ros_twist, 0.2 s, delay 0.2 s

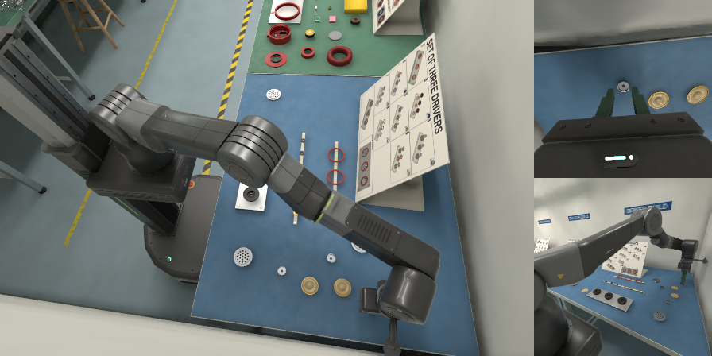R 732 -358 41, 0 0 -100, -100 1 0, 31. Base. Camera 551 -449 840, -14 46 -88, 99 13 -9

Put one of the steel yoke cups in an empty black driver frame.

twist: {linear: {x: 0.000, y: -0.002, z: -0.004}, angular: {x: 0.00, y: 0.00, z: 0.00}}
gripper: {position: 0.031}
cmd_vel: {linear: {x: 0.000, y: 0.000}, angular: {z: 0.00}}
